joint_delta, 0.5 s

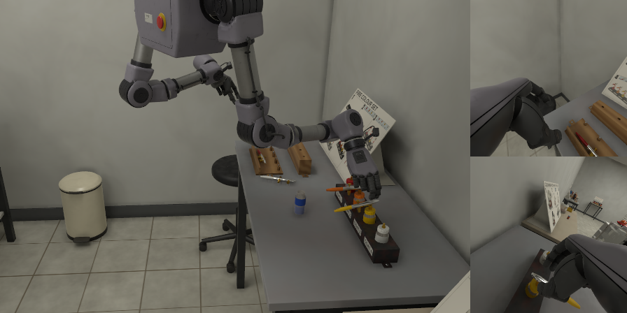R joints 4 4 79 -36 -92 124, 403 -427 151, 19 -14 -97, -48 -87 3, 29, tips 15 24 124, 22 68 125, 5 69 125, -11 40 65, -27 38 59. L joints -23 1 124 -14 -58 63, 388 300 253, 36 -30 -88, -64 -77 0, 28, tips 15 -17 125, 23 -76 126, 5 -43 74, -11 -40 66, -27 -38 59. Torso joints 718. Base. Camera -632 -1209 826, 51 75 -42, 83 -56 1

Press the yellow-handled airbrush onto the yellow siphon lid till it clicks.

R504498463499527520499t500502501i500500500m500500500r500500500l500500500 L500500500500500500499t500500500i500500500m500500499r500500500l500500500 B500500500
